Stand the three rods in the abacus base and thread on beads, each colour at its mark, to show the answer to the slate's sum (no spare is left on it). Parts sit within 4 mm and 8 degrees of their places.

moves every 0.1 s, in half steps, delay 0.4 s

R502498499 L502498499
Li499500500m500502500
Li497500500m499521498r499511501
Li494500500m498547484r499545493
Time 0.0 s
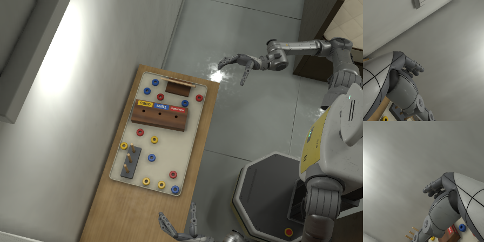C569 R568861446434497425425498566104t509490633i525612635m507613635r489613631e700882490 L510852298469489595595497530104t509510633i525388635m506387635r489387631e627894232

Li493500500m500557458r500563468
Lm501539455r501551444
Lm502516469r502522451
hold
Lm500501493r500500492
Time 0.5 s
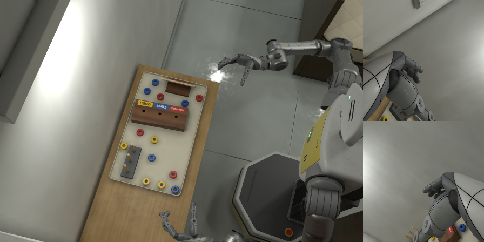C569 R568861446434497425425498566104t509490633i525612635m507613635r489613631e700882490 L510852298469489595595497530087t509510633i520388635m505426625r487421628e627894232

Lt500498501i499501500m500500495r500500498
R501486506503502498500 L501494513497498499500t501494501i500504501
R502464515506504494500 L496488532492496498500t502491500i500506500
R502440524509508488500 L483484556485494495500t502490500i500507499
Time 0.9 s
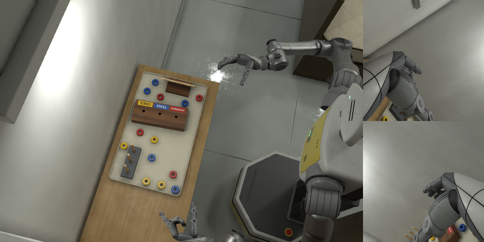C569 R568861446434497425425498566104t509490633i525612635m507613635r489613631e700882490 L510852298469489595595497530073t509510633i517389635m507453585r489457573e627894232

R501418534513512483500 L470480572482490492500t501494499i500507499
R500406539517514481500 L452482573479486491500t501495499i500508499
R501400541519514480500e456410564 L434488570476486491500t501493500i500509500
R500402548519514480500 L422496561476488491500t502491500i500510500
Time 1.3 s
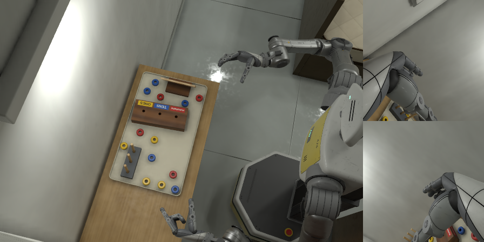C569 R568856448432502427427498568104t509490633i525612635m506613635r489613631e700882490 L509851303467494594595497532061t510502635i517397636m507453580r489457571e624897236

R499408558519514477500 L416504550476488491500t502490500i500510500
R497428571519516477500 L415508544478486490500t502489500i500510500
R496452585519516477500 L414508542478486490500t502489500i500510500e405466547
R495476595519514480500 L414506542479488491500t502491500i500511500e413462545
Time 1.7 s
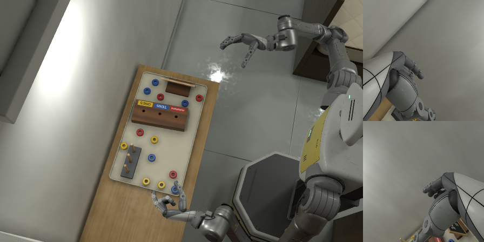C569 R567837457427521435434499575104t509490633i525612635m506613635r489613631e691873499 L496849319459512590591497542047t511493634i516408635m507453580r489457571e602903250

R493490596519514480500 L417506540479488491500t501493500i500510500e420460550
R495496584515512482500 L431506533482490492500t501493500i500504500
R497496566514510488500 L448506523485492495500t501492500i499504500
R500498539509506492500 L470504512492494498500t500493499i501510498m500500499r500500499
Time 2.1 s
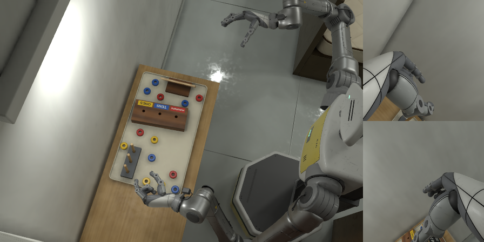C569 R566825475426543448442499582104t509490633i525612635m506613635r489613631e689846508 L477852329452530583586498550027t514480634i517421635m507453580r489457571e580897261

R502498512 Lt500502500i500501500m500499500r501500500
L501500497t500501500i500499500
R502498496 Lt500496499i500503499
Lt501482496i502517495m500500497r499500497
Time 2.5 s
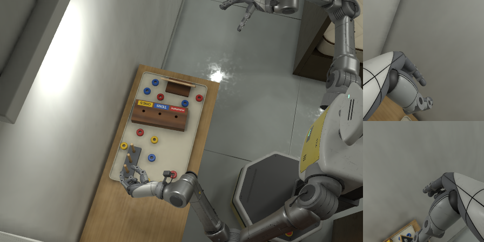C569 R564825493428556459449496586104t509490633i525612635m506613635r489613631e691835510 L462854336449542575583500556014t515471634i516429635m507453580r489457571e566889270

Lt500500501i499498501m500501500r499500500
R502498496 Lt500499500i500499500m500501500
R503496494 L502498496t498508502i498490502m500500502
hold
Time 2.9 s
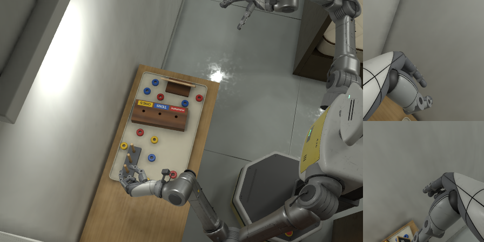C569 R564825494428557460449496586104t509490633i525612635m506613635r489613631e691834510 L462854336448542575582500557009t516468633i517434634m507452580r490457571e565889272

hold
Li500498501
hold
L501500497
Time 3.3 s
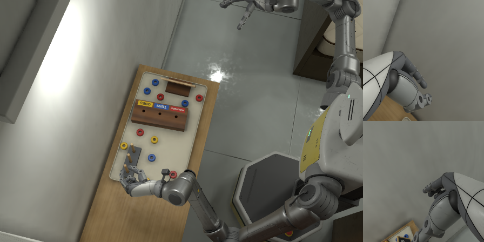C569 R564825493428557460449496586104t509490633i525612635m506613635r489613631e691834510 L462854336448542575582500557008t516467634i517433634m507453580r489457571e565889271

R503504498e496508500 L502504496e497504499
R503514498e496518500 L502514496e497514499
R501524497e496526500 L501526497e497524499
R501534497e496534500 L501534497e498534501
R501542497e498542501 L501544497e499542503
R503550498e498548501 L502550499e503548505
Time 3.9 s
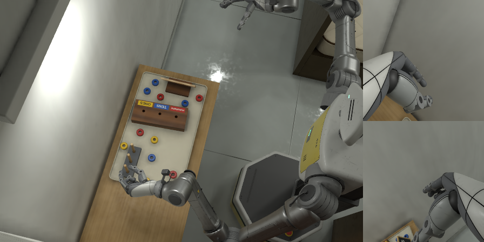C569 R564825493428557460449496586104t509490633i525612635m506613635r489613631e691835510 L462854336448542575582500557012t515469634i517430636m507453581r489457571e565890271

R503546498e498544501 L502546499e502544503
R503540498e496540500 L502540496e499540503
R501536497e496538500 L502536496e497538502
R501538497e496540500 L502538499e497540502
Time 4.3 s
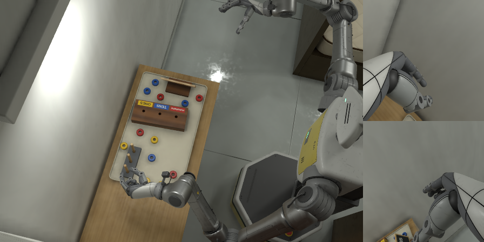C569 R564833493428557460449496586104t509490633i525612635m506613635r489613631e691843510 L462862335448542575582500557012t515469634i517430636m507453581r489457571e565897271

R502540499e497540502 L502540499e498540504
R503538498e497538502 L501538497e498540504
R503538498e497540502 L501538497e497540502
R502540496e496542500 L501540497e497542502
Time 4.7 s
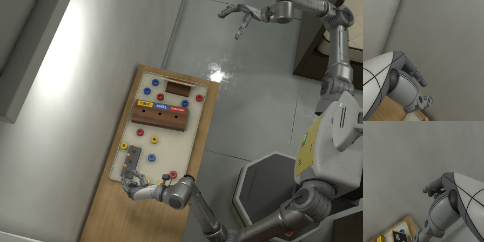C569 R564843493428557460449496586104t509490633i525612635m506613635r489613631e691852509 L462872335448542575582500557012t515469634i517430636m507453581r489457571e566907271

R501542497e496544500 L501544497e499544503
R502542499e496542500 L502544499e499544503
R503540498e497542502 L503540498e498542501
R502540496e497542502 L503540498e498542501
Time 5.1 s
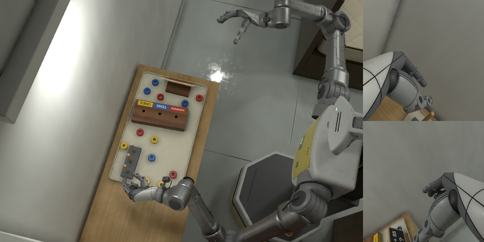C569 R564852493428557460449496586104t509490633i525612635m506613635r489613631e691861509 L462881336448542575582500557012t515469634i517430636m507453581r489457571e566916271

R501540497e496540500 L501540497e499540503
R502538499e497538502 L501540497e499540503
R502536499e497538502 L501536497e497538502
R503538498e496540500 L502538499e497540502
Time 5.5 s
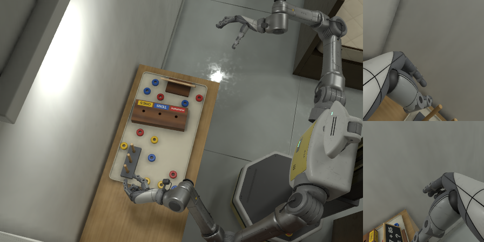C569 R564862494428557460449496586104t509490633i525612635m506613635r489613631e691871510 L462891336448542575582500557012t515469634i517430636m507453581r489457571e566925271

R502534496e496538500 L502534499e497538502
R502526496e494532501 L501526497e494532501
R501514497e494518501 L501514497e494520501
Le497508502
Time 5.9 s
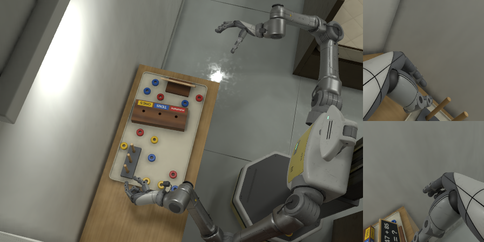C569 R564871494428557460449496586104t509490633i525612635m506613635r489613631e691880510 L462900335448542575582500557012t515469634i517430636m507453581r489457571e566934271

hold
R503498498
hold
hold
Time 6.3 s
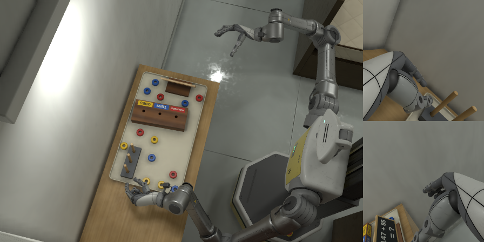C569 R564877493428557460449496586104t509490633i525612635m506613635r489613631e690887510 L462906336448542575582500557012t515469634i517430636m507453581r489457571e565941271

L497502502499508498500
L492502507496516498500
L488502511493522495500
L486502515491528496500
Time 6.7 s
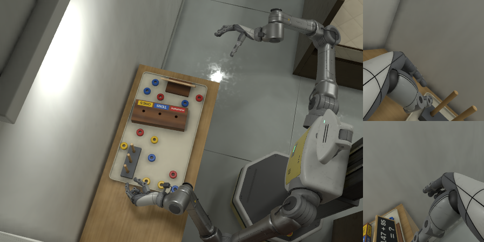C569 R564877493428557460449496586104t509490633i525612635m506613635r489613631e690887510 L462906336448542575582500557012t515469634i517430636m507453581r489457571e565941271

L484502516491530496500
L485502513491530496500
L487500510491524496500
L491498508494516497500
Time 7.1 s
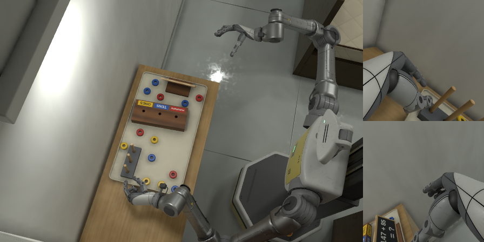C569 R564877493428557460449496586104t509490633i525612635m506613635r489613631e690887510 L460907338460546579589500545012t515469634i517430636m507453581r489457571e563937268

L498498504497508499500
L500498500500504500500
hold
hold
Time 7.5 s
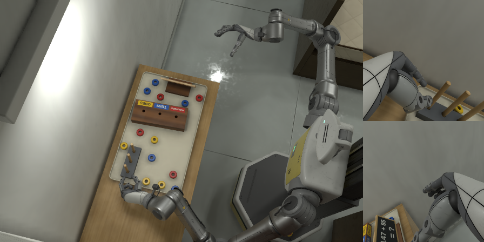C569 R564877493428557460449496586104t509490633i525612635m506613635r489613631e690887510 L457908341477553582596500527012t515469634i517430636m507453581r489457571e558928264

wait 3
L502498499
hold
hold
L500504512
L496510525500498500500
L494512533
L494510533
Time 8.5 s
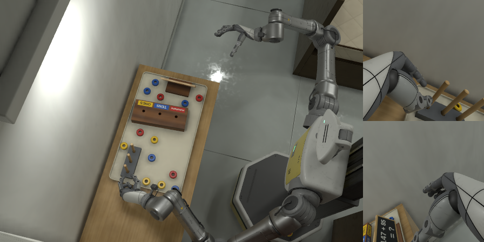C569 R564877493428557460449496586104t509490633i525612635m506613635r489613631e690887510 L457908342480553582597500524012t515469634i517430636m507453581r489457571e557926264

L494506529
L497502523
L500500512
hold
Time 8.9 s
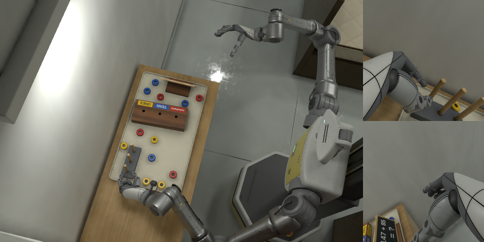C569 R564877493428557460449496586104t509490633i525612635m506613635r489613631e690887510 L456910347479553582597499525012t515469634i517430636m507453581r489457571e556928268

hold
hold
Lt501497500i500504500
Lt501495500i500505500
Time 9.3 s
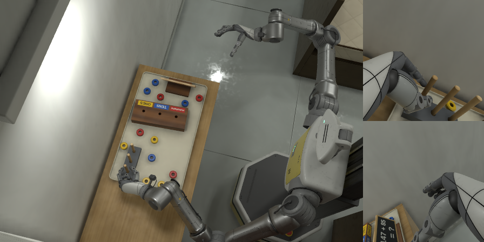C569 R564877493428557460449496586104t509490633i525612635m506613635r489613631e690887510 L455911352479553582597500525012t515469634i517430636m507453581r489457571e554928272

Li501506500
Lt501496500i501506500
Lt500497500i500506500
Lt500497500i500506500
Lt500498500i500503499
Lt500494498i501506497m500500498r500500498
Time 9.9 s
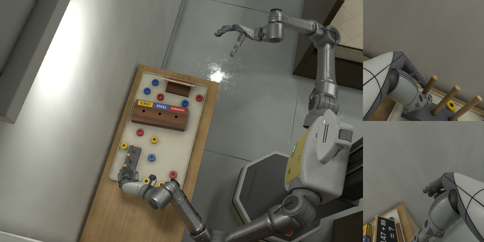C569 R564877493428557460449496586104t509490633i525612635m506613635r489613631e690887510 L455911352479553582597500525005t516465634i517435636m507453581r489457571e554928272

Lt501489496i502510495m500500496r500500497
Lt501488496r500500497
L501488497t501489497i502511497m500500497r500500497
L501470497t501489497m500500497r500500497
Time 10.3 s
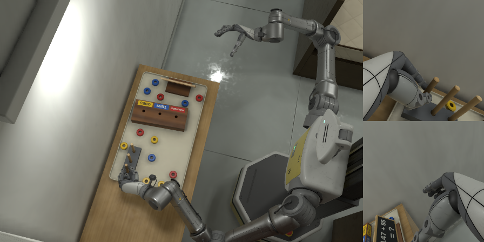C569 R564877493428557460449496586104t509490633i525612635m506613635r489613631e690887510 L455911352479553582597500525002t516464635i517439636m507453581r489457571e554928272

L510454501501502502500t501489497m500500497r500500497
L525450511501508502500t501489497m500500497r500499497e488474491
L543458519500514500500t501489497m500500497r500499497
L558470525500518500500t501489497m500500497r500499497
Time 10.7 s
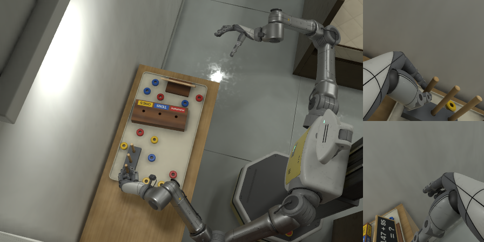C569 R564877493428557460449496586104t509490633i525612635m506613635r489613631e690887510 L454910352479553582597499525001t516463634i518439635m507453577r489457568e554928272

L568476530500522500500t501489497m500500497r500499497
L573478534500526500500t501489497m500500497r500499498
L572480542500528500500t501489497m500499497r500499499
L573482551500528500500t501489497r500499499
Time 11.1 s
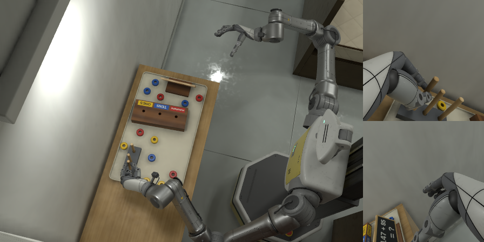C569 R564877493428557460449496586104t509490633i525612635m506613635r489613631e690887510 L460901355483553583598500520000t516463634i518440636m507452573r489456564e552924270

L568486562500528500500t501489497
L561490574500530500500t501489497
L554494582502530499500t501489497
L546498584502530499500t501489496
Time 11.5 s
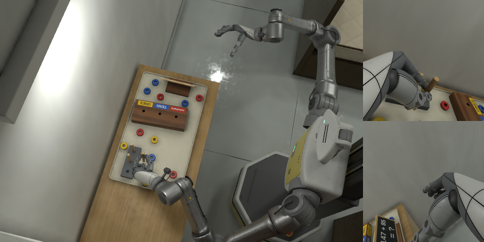C569 R564877493428557460449496586104t509490633i525612635m506613635r489613631e690887510 L475897363498553585600500503001t516463634i518440636m507452569r489454561e553923268

L542500589500530500500t501489496
L540500590500528500500t501490497
L540502590500528500500t501490497
L540502590500528500500t501490497
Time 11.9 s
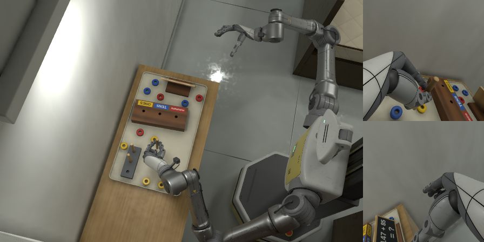C569 R564877493428557460449496586104t509490633i525612635m506613635r489613631e690887510 L489895379515553583598500482001t516463634i518440636m507451568r489454560e550922274

L539500588502526499500t501489497
L538500582503524501500t501489497
L531506565501520502500t501489497
L520518539500512500500t501489497
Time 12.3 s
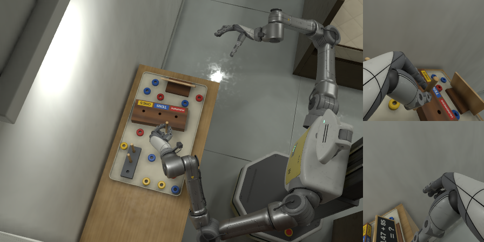C569 R564877494428557460449496586104t509490633i525612635m506613635r489613631e690887510 L498895399533553578592500460001t516463634i518440636m507451568r489454560e545920286

L509520516500506500500t501489497
L504510502t501489497
Lt501489497
Lt501489497
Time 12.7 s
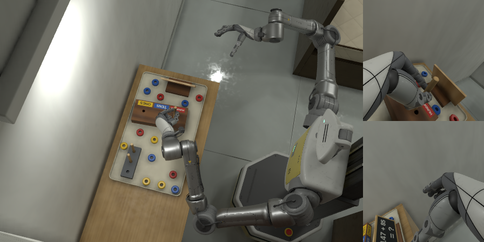C569 R564877494428557460449496586104t509490633i525612635m506613635r489613631e690887510 L507896417547553570583501444001t516463634i518440636m507451568r489454560e542917300

Lt501489497
L499502498t501489496
L499504498498500497500t501489496
L499508498497500495500t501489497
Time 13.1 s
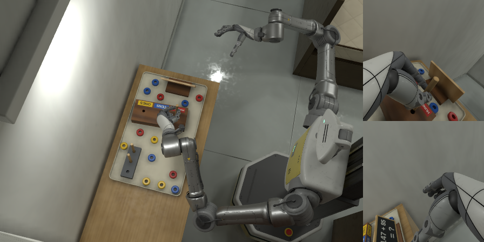C569 R564877493428557460449496586104t509490633i525612635m506613635r489613631e690887510 L508899419549553569581500442001t516463634i518440636m507451568r489454560e543918302

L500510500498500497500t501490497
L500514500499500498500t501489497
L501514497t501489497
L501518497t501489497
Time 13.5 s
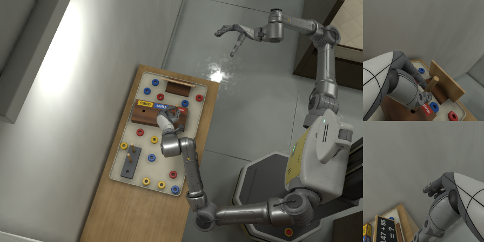C569 R564877494428557460449496586104t509490633i525612635m506613635r489613631e690887510 L508900419550553569581498442001t516463634i518440636m507451568r489454560e543918302

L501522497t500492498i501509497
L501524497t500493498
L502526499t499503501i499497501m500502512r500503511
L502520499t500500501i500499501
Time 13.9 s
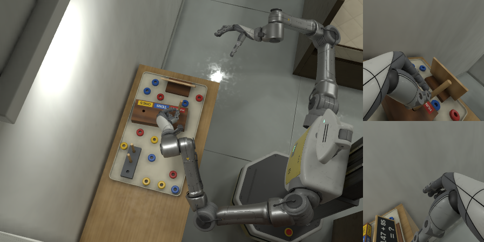C569 R564877494428557460449496586104t509490633i525612635m506613635r489613631e690887510 L507904419551553568581497442000t517458633i519445634m507451568r489454560e543919302

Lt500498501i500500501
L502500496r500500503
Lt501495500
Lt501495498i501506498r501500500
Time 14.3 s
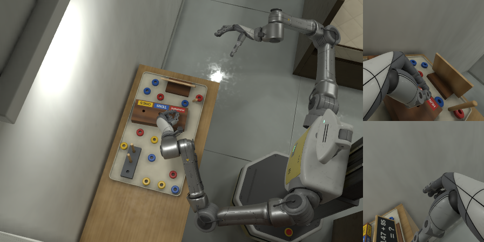C569 R564877493428557460449496586104t509490633i525612635m506613635r489613631e690887510 L507909419551553568581497442000t517459634i518444635m507453575r489456566e545922302

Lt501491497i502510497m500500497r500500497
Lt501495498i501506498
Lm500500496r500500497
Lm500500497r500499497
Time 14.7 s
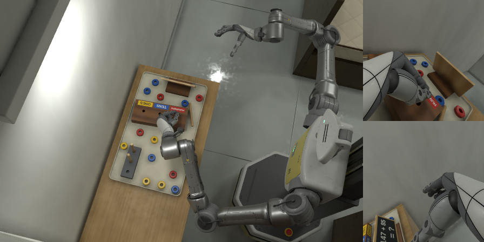C569 R564877493428557460449496586104t509490633i525612635m506613635r489613631e690887510 L508910419551553568581497442000t517457635i518443636m507453580r489457571e545923301

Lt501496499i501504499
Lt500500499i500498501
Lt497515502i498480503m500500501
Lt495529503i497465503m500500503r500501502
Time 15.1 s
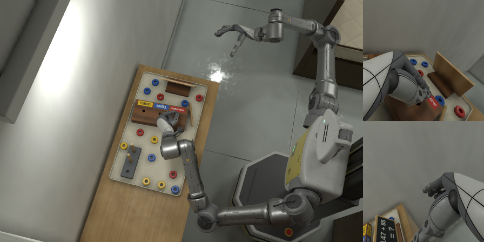C569 R564877493428557460449496586104t509490633i525612635m506613635r489613631e690887510 L508910419551553568581497442000t517457634i518445636m507453576r489457568e545923301

Lt492545500i498453499m500500505r500501504
Lt494537497i500466497m500500504r500500505
Lt497523496r500500503
Lt498510498i500488497
hold
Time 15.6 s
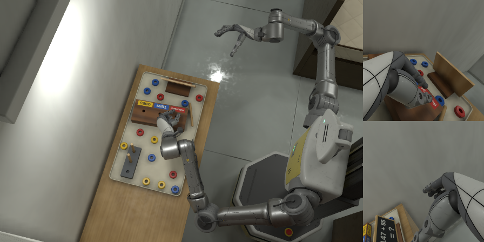C569 R564877493428557460449496586104t509490633i525612635m506613635r489613631e690887510 L508910419551553568581497442015t515471637i517427639m507453576r489456567e545923301

Lt500498500i500496499
L505490501495498503500t501494501i500504501
L508480507489496504500t501491501i500508501
L513466511482494508500t502490500i500510500
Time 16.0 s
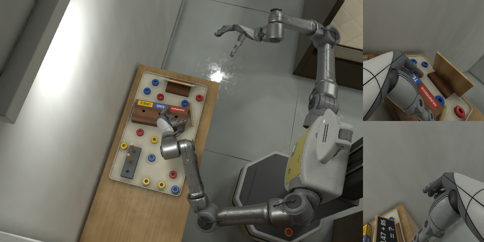C569 R564877493428557460449496586104t509490633i525612635m506613635r489613631e690887510 L508910419551553568581497442068t509508633i517395636m507453580r489457571e545923301

L518458515474492510500t502490500i500509499
L521456520469490511500t502490497i500509497
L521460525468490512500t502490494i500509494
L526468529468490512500t503490491i500510492
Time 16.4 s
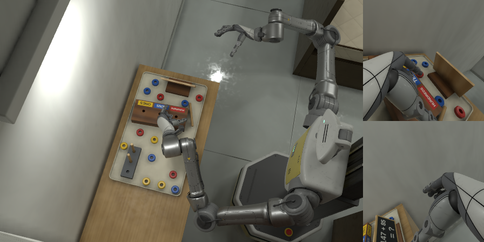C569 R564877493428557460449496586104t509490633i525612635m506613635r489613631e690887510 L508908420549556567582496443063t510503634i516395636m507453580r489457571e544921302

L531476533466490513500t502491491i500509491
L532486535467490514500t502491494i500509494
L530496536469490513500t502492497i501509497
L528508532468490512500t501494499i501510499
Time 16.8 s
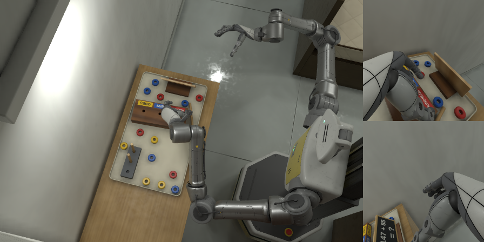C569 R564877494428557460449496586104t509490633i525612635m506613635r489613631e690887510 L512901424540573556586491451042t512489631i516409633m507453580r489457571e538907310

L526518529468490512500i501511500
L523528524469490513500t500497500i500505500
L517536518469490513500t501496500i501505500
L513542515466490513500t501493500
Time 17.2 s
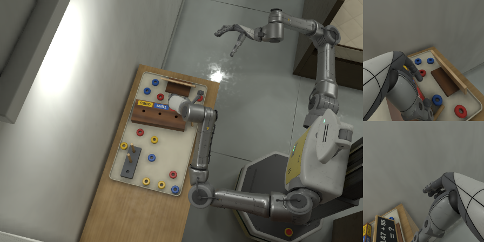C569 R564877494428557460449496586104t509490633i525612635m506613635r489613631e690887510 L517899432528588538591488460024t515477622i517421624m507453580r489457571e537894323

L513544515468490512500t500496500
L514542517470490512500t501496500i500501500
L513542515470492512500t500499500i500501500e527474559
L509540508477494508500t500497499i500505498m500500499r500500498e518468540
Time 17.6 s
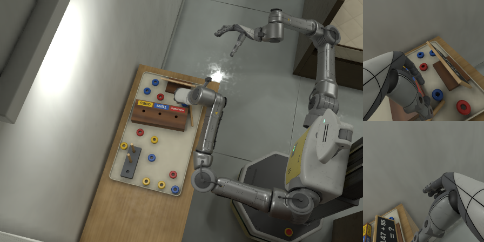C569 R564877494428557460449496586104t509490633i525612635m506613635r489613631e690887510 L522905437518597517595488471015t516473622i518431624m507453580r489457571e539887336

L506538503489496504500t500499500i499500500m500500501r500500501e509478525
L502524499497498502500t500499500i500501500m500500501r500500501e504490511
L501508497t500501501i500498501r500500501
Lt500499501
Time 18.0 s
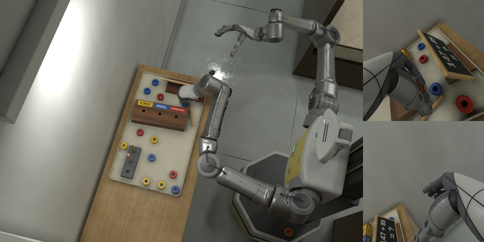C569 R564877494428557460449496586104t509490633i525612635m506613635r489613631e690887510 L524916440509599494598490480008t517468622i519433624m507453580r489457571e544882349

hold
hold
L500508500e502494503
L500522500498500501500e503488505
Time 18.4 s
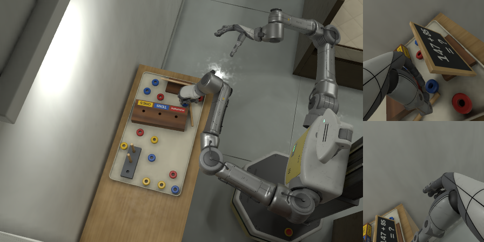C569 R564877493428557460449496586104t509490633i525612635m506613635r489613631e690887510 L524921440507599488598491483007t517467622i519434623m507454580r489457572e545879351

L500526500e503494510
L500522500e503504505
L500518500
L500514500
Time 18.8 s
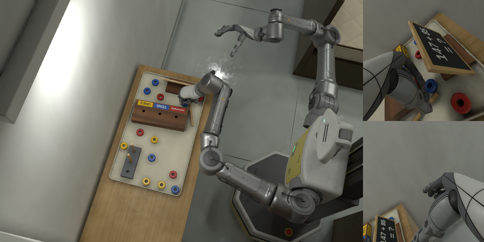C569 R564877493428557460449496586104t509490633i525612635m506613635r489613631e690887510 L524923440507599488598491483006t517466623i519433624m507453580r489457572e545879351

L499508498
L496504500
L488500502
L482498505
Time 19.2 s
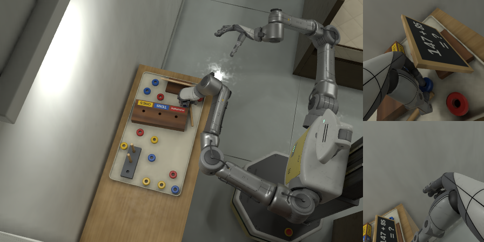C569 R564877494428557460449496586104t509490633i525612635m506613635r489613631e690887510 L524928441507599488598491483006t517466623i519433624m507453580r489457572e546879352

L479498507
L475498509
L474498508i499498501
L478498506
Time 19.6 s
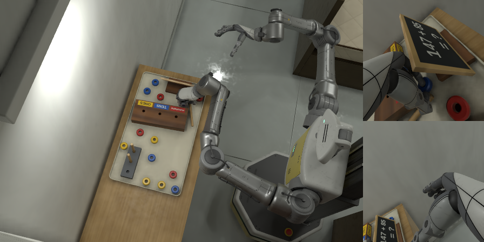C569 R564877493428557460449496586104t509490633i525612635m506613635r489613631e690887510 L522929442507599488598491483006t517466623i519434623m507453580r489457572e546879353

L486496503
L494492501
L503482498
L510474494498500504500i500500499
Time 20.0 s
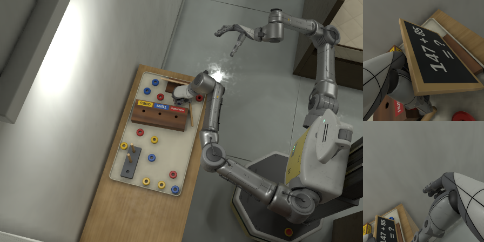C569 R564877494428557460449496586104t509490633i525612635m506613635r489613631e690887510 L516929444507599487598491483006t517466623i518434624m507453580r489457572e548879355

L522480490492500507500
L533494486489500509500i500501500
L539500484487500510500e506490510
L538498485487500510500e506480510
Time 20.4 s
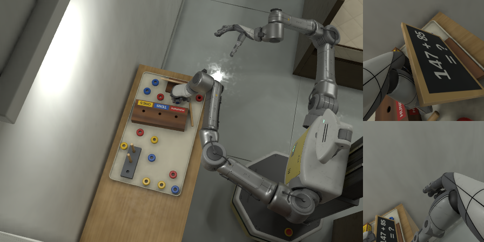C569 R564877494428557460449496586104t509490633i525612635m506613635r489613631e690887510 L515927444506599487598491483007t517466623i518432624m507453580r489457572e548878356

L535498485487502510500e509468511
L531500485488502507500e509474511
L518498492493500504500e508490509
L507496496e505500509
